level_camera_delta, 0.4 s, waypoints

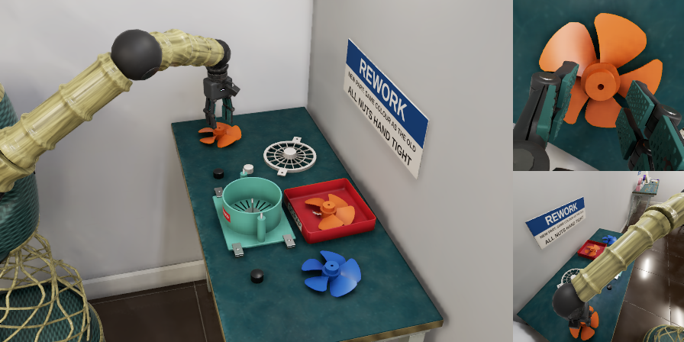R -124 954 1647, 0 100 0, -82 0 -57, 50. Camera 1025, 0 58 82, 100 0 0

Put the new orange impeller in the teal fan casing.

R501524497500500500494
